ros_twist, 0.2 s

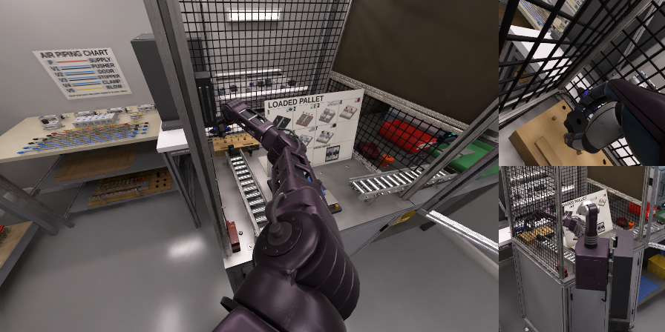R 538 -590 97, 12 -6 -99, 88 -45 14, 30, tips 13 17 104, 19 60 105, 5 60 105, -8 35 48, -18 35 43. Base. Head -60 43. Camera 92 -76 517, 36 -63 -68, -87 -50 0

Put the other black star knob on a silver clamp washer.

twist: {linear: {x: -0.161, y: -0.007, z: 0.050}, angular: {x: -0.01, y: 0.00, z: -0.47}}
gripper: {position: 0.015}
thumb: {thumb_x: -0.002, thumb_y: 0.008, thumb_z: 0.000}
index: {index_x: 0.002, index_y: -0.007, index_z: -0.001}
middle: {middle_x: 0.001, middle_y: -0.006, middle_z: 0.000}
ring: {ring_x: 0.000, ring_y: 0.006, ring_z: -0.006}
little: {little_x: 0.000, little_y: 0.000, little_z: 0.000}
cmd_vel: {linear: {x: 0.000, y: 0.000}, angular: {z: 0.00}}
head: {pan: 0.00, tilt: 0.00}
